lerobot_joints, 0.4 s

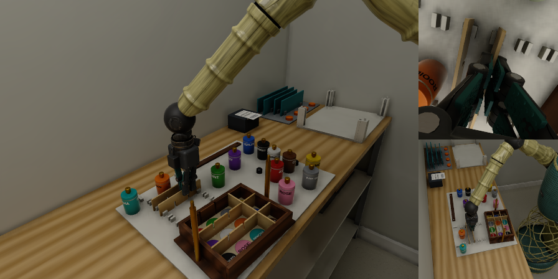R joints 131 -15 27 88 -16 -43 124, 746 155 913, 1 0 -100, -99 -11 -1, 3. Torso joints 623. Base. Camera 187 482 1390, 71 -54 -44, -63 -78 -6
{"j1.pos": 130.7, "j2.pos": -15.2, "j3.pos": 26.9, "j4.pos": 87.8, "j5.pos": -16.3, "j6.pos": -42.7, "j7.pos": 124.5, "grip.pos": 3, "t1.pos": 623.0, "forward.pos": 0.0, "left.pos": 0.0, "turn_left.pos": 0.0}

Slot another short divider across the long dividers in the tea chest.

{"j1.pos": 133.9, "j2.pos": -13.5, "j3.pos": 29.0, "j4.pos": 89.0, "j5.pos": -17.0, "j6.pos": -45.3, "j7.pos": 123.2, "grip.pos": 0, "t1.pos": 624.0, "forward.pos": 0.0, "left.pos": 0.0, "turn_left.pos": 0.0}
